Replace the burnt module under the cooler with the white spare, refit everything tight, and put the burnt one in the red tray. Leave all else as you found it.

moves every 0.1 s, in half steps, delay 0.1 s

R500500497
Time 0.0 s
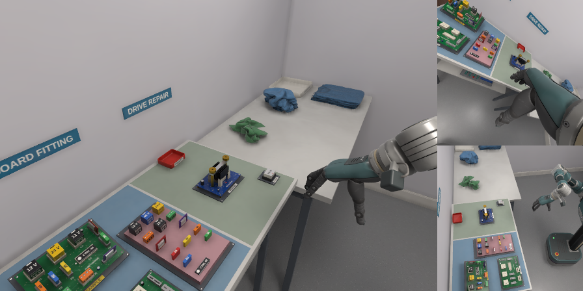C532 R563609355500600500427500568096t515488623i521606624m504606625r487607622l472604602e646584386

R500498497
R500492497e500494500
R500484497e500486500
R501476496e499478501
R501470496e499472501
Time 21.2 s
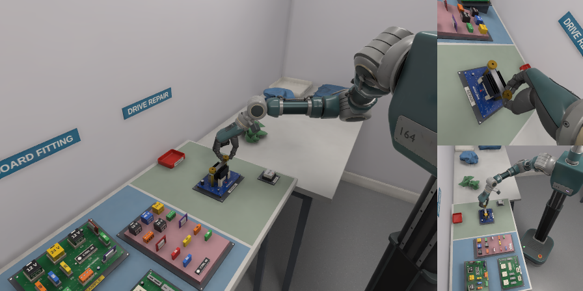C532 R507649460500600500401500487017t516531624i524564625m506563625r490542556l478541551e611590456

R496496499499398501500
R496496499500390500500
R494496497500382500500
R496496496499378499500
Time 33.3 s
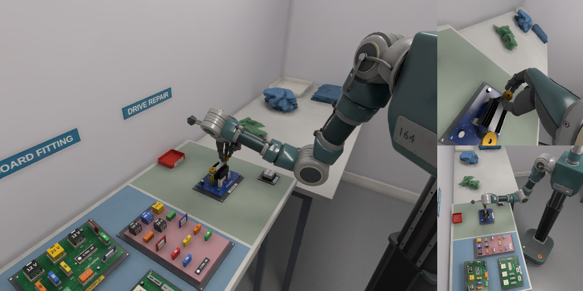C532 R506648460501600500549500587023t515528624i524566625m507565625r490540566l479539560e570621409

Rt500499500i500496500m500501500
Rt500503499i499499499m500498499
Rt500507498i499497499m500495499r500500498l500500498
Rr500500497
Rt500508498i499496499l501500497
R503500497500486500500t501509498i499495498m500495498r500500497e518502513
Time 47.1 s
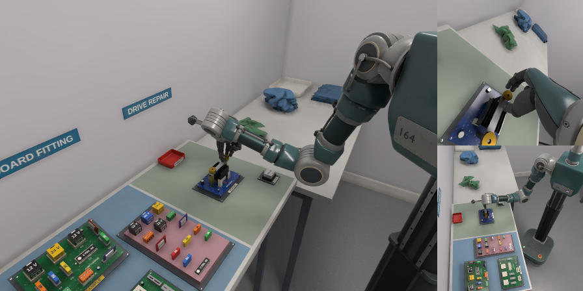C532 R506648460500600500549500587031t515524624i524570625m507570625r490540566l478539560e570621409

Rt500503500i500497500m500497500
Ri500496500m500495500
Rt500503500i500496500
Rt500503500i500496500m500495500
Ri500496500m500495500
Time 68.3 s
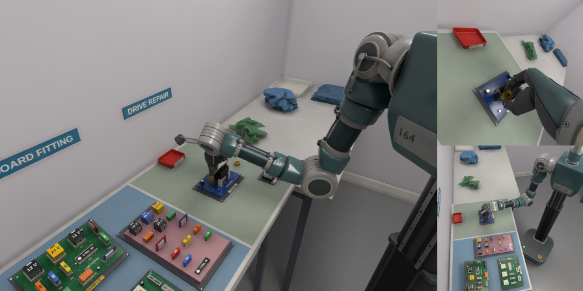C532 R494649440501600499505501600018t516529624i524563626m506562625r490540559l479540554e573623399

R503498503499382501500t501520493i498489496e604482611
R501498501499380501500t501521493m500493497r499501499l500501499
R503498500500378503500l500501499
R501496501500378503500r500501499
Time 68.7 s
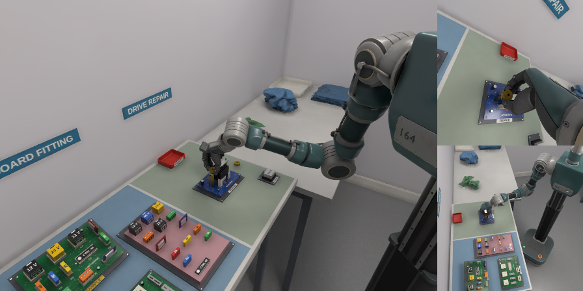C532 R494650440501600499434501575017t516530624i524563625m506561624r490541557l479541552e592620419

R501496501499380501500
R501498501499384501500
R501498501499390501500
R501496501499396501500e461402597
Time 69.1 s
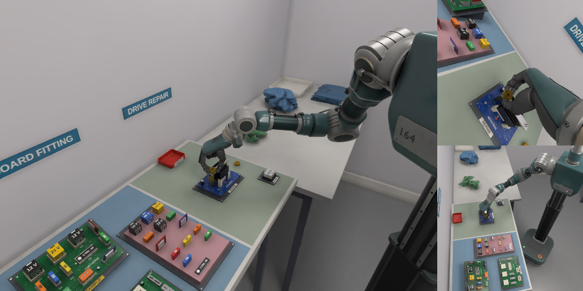C532 R495650441500600500400500500017t516530624i524563625m507562625r490542556l478542551e601603447

R501498501500398500500
R500498500500398500500e432456536
R501498501500394500500
R501498501497388500500t500519494i498487496m499491496r499501499
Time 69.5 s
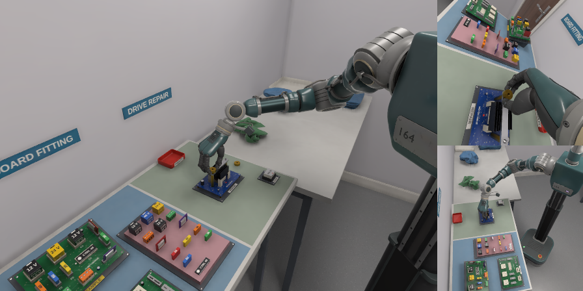C532 R495650441500600500425501434017t516531624i524564625m507563625r490542556l478542551e591587462

R501498501499382499500
R503498500500378500500
R503498500500382500500
R504498501499392499500
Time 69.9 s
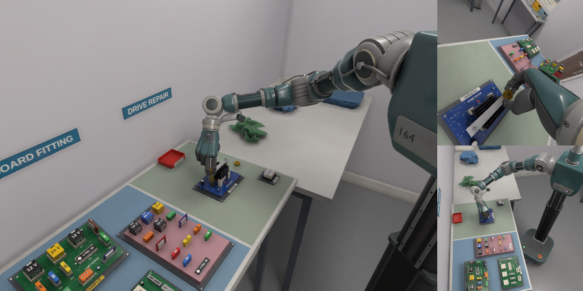C532 R494650441499600500496500400017t516531624i524563625m506562625r490543556l478542551e571584462

R504498501499414499500
R504498501501450499500
Rt501518494
Ri498488496
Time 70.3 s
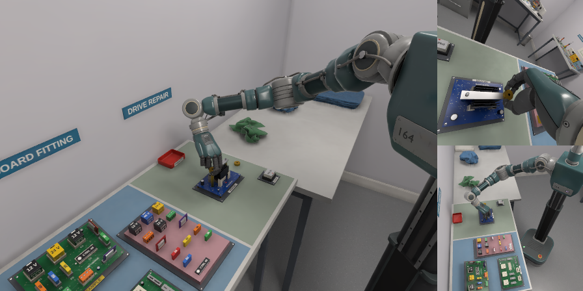C532 R494650441500600499553499415017t515531624i524563625m506563625r489543556l478542551e557584457

Rt502519494
Rt503519494
hold
Rt502513497i498492498m500493498
R501498501500504500500t500503499i500498499m500498499
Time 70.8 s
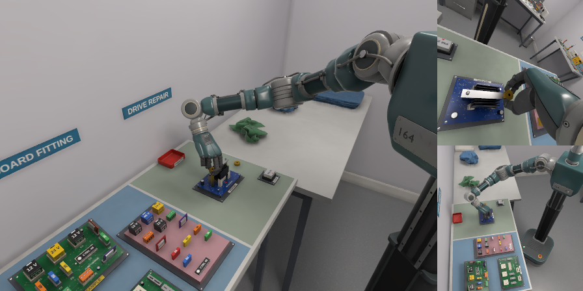C532 R494650441500600499555499416017t514531624i524563625m506563625r489543556l478542551e556584457

R501498501500514500500t500499500i500501500m500501500
R500498500500534500500t500499500i500501500m500501500
R501498499501558501500t500498500i500501500m500501500e539492523
R501498499501588501500t500497500i500502500m500501500
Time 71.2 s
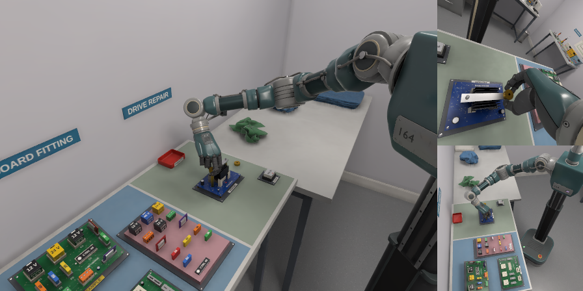C532 R494650441500600499541499409021t513529624i525565626m506566625r489543556l478542551e558584458

R501498499501612501500t501495500i500506500m500505500r500499502l500499501
R501498499500622500500i499506499m500505499r501497503l501497503
R501496499499622501500t501497500i499503500m500503500r500498506l501498505
R501494499499614501500r500499504l500499503
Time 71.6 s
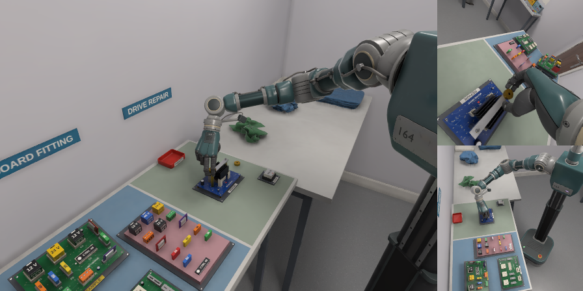C532 R494650441501600500468500405031t513524624i524571625m506571625r490541558l478539553e575582465

R504496496499608501500t504499500i500499500l500500502e588514495
R506496494499602501500t506499501r500500502l500500502e579540475
R503496497500598503500e568558458
R501498499501598501500r500500502l501500502
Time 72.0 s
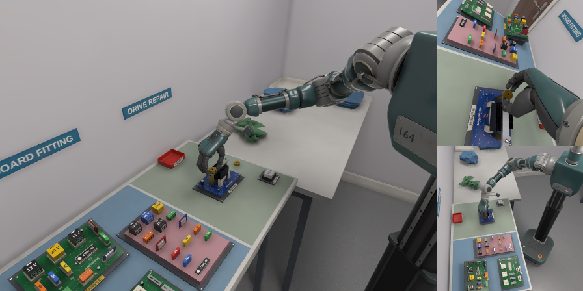C532 R495649441500600499412500452032t515523624i524570625m506571625r490540562l478539557e593584464

R501500499500602500500r500500502l501500502e539590420
R500498497501606501500r500500502
R500498497501612501500r500500502l500500501
R501500496503618500500l500500501
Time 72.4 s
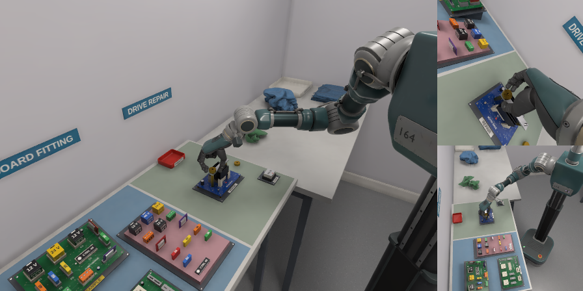C532 R495649441500600499402500521032t515523625i524570625m506571625r490540565l479539559e601601449

R501500496501624499500
R499500496501624499500
R499500496501624499500
R500500494501622499500e392522410
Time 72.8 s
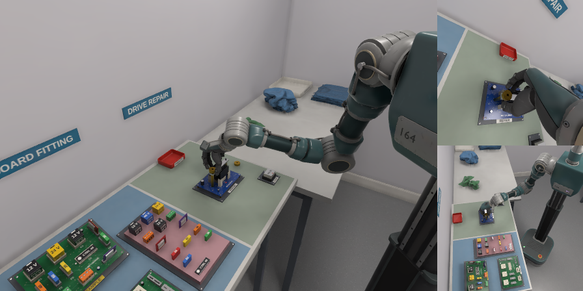C532 R494649441499600499452501587032t515523625i524570625m506571625r490540566l478539560e591619421

R501498493501612499500
R501498496501596499500
R501498496500562497500e438492466
R503498497
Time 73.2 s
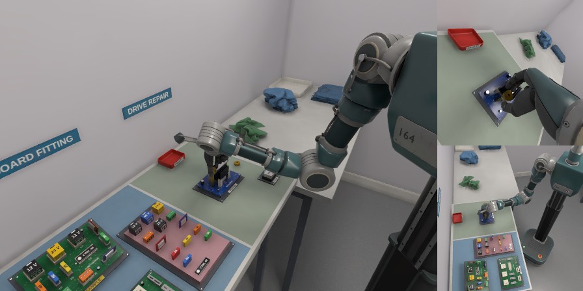C532 R494649440499600499523501597032t515523625i524570625m506571625r490540566l478539560e571622405

hold
R504498499500500500500
hold
hold
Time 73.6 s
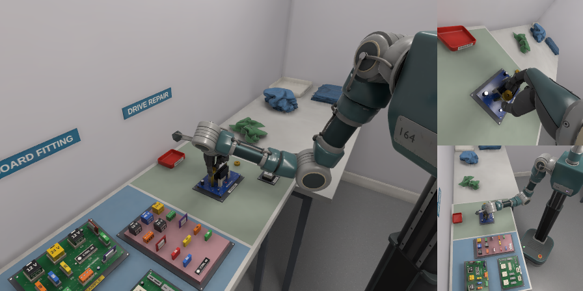C532 R494649440500600499528500596032t515523625i524570625m506571625r490540566l478539560e568621404

hold
R501500499
Rt500506500i500496500m501495500
R500496500
Rt500506500i500495500m500495500
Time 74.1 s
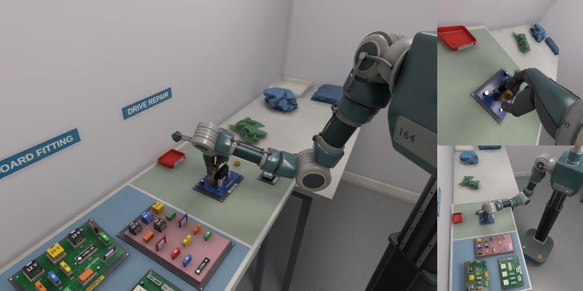C532 R494649440500600499528500596030t515524625i524569625m506570625r490540566l478539560e568621403

R500496497501500501500t500505500i500495500m500495500
R501498499t500500499i500495500m500495500
Ri500495500m500499499
Rt500508498i499498499m500496498
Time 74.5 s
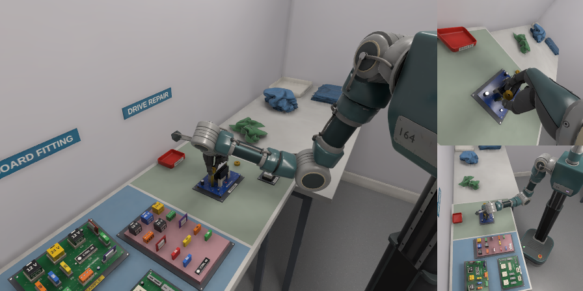C532 R494649440500600500528500596021t515528625i524564626m507565626r490540566l478539560e568621403

Rt501517496i499496498m499494497r500500497l501500498
Rt502520495i498495498m499493497
Rt501515496r500500497l501500497
R503498500500490500500r500500497
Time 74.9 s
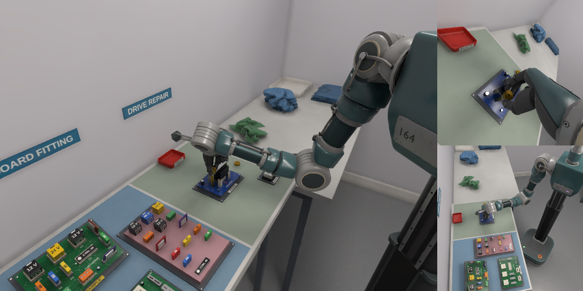C532 R494649440500600500528500596018t515530624i524563625m506564625r490540564l479539558e568621403

R503498500500468500500l501500497
R503498500500438500500r500500497
R504498501500406500500e589500570
R504498501500386500500t500516495i500493498m500492497r500501497l500500498
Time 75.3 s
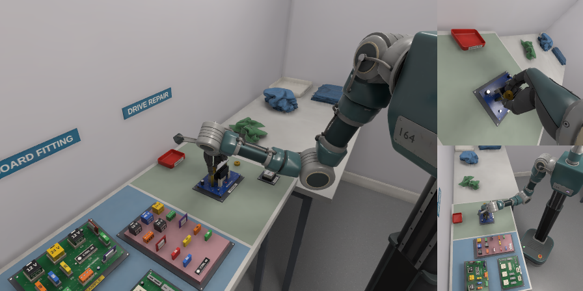C532 R494649440500600500507500600018t516530624i523563625m506564625r490540561l479539555e573622407

R503498503500378500500t500519494i499492497e604468611
R501498504499376501500m500492497r500501498l500501498
R501498504499376501500t499519494i499493498r500501498
R500496503500378503500l500501499
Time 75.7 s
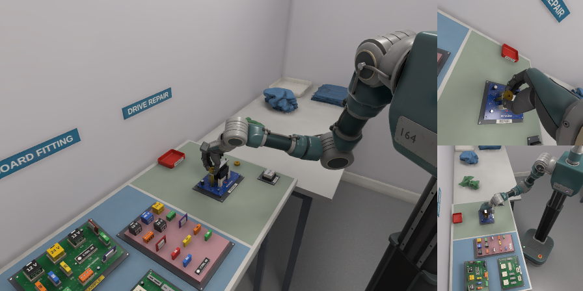C532 R494649440501600500431501572017t517530625i523562625m505563625r490541558l479539553e593616427

R500498503500382503500
R499498504499388501500t497520494r499501499l500501499
R497496503500400500500
R497496503501408501500
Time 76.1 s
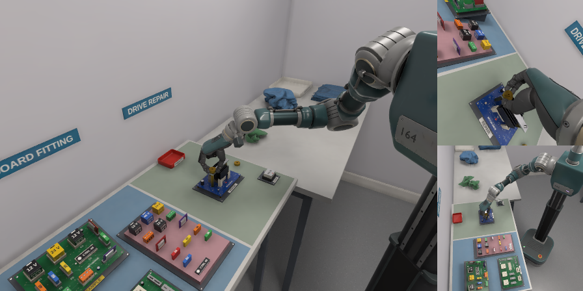C532 R495649440500600500400500498017t517530625i524563625m505563625r490542556l478541551e600596454

R497498503500412503500e447426555
R496498504499412501500
R494498503500410500500t496519493r500501500l500501500
R494498503500400500500
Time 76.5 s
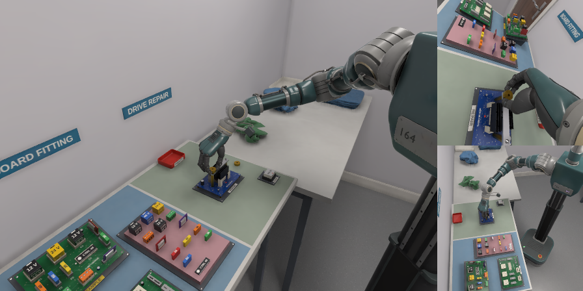C532 R495649440500600500421500439017t517531625i524563625m505563625r490542556l478541551e591580467

R496498501500388500500
R496498501500378500500
R496498501500376500500
R496498501500384500500t497517494i498491497
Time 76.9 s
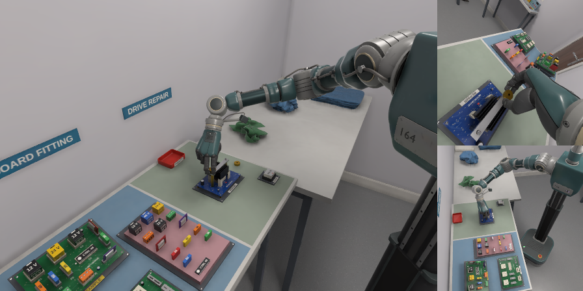C532 R495649441500600500484500401017t516531624i524564625m505564625r490543556l478542551e573579466

R496498499500398500500
R497498497500430500500
hold
R499498499501492499500
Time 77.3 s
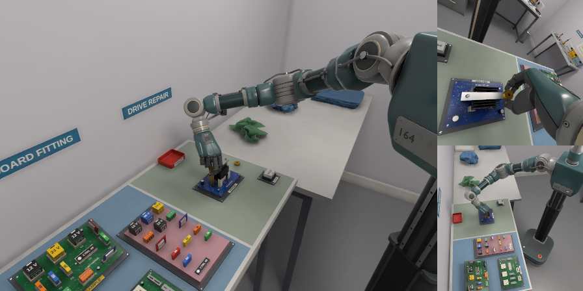C532 R494649441499600500551500414017t515532624i524564625m505565625r490543556l478542551e557581459

hold
R499498499500500500500
hold
Rt499514496
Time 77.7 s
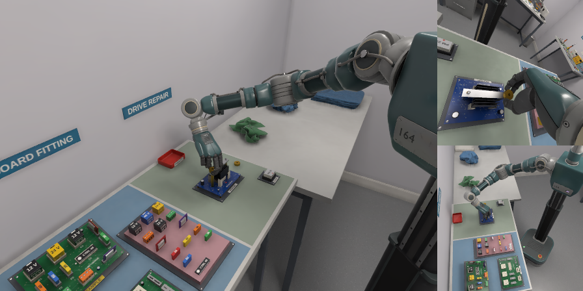C532 R494649441500600500554500416017t514532624i524564625m505565625r490543556l478542551e556582458

R497498497501502501500t499507498i499496499m500496499
R497498497501506501500t500499500i500501500m500501500
R497498497500522500500i500501500
R499498499500544500500t500498500i500501500m500501500
